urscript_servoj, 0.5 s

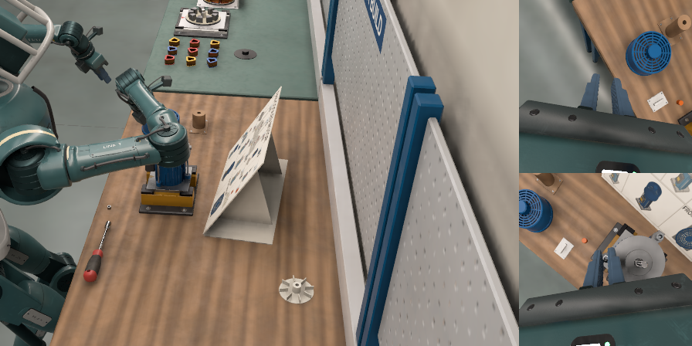R joints 98 21 -88 110 -111 82 73, 464 14 201, 47 16 -87, 32 -95 0, 9. L joints 73 88 -66 126 -111 79 56, 428 403 185, 48 15 -87, 30 -95 0, 20. Torso joints 336. Base. Camera -164 -1517 1211, 44 69 -57, 86 -50 6
servoj([1.7018, 0.3591, -1.5434, 1.9232, -1.9294, 1.4324, 1.2755]) # right
rq_move(234) # right
servoj([1.2805, 1.5325, -1.1536, 2.1911, -1.9391, 1.3810, 0.9790]) # left
rq_move(209) # left
set_torso([0.336])
set_base([0.000, 0.000, 0.0000])

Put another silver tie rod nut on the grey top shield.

servoj([1.6907, 0.3573, -1.5523, 1.9233, -1.9453, 1.4246, 1.2803]) # right
rq_move(255) # right
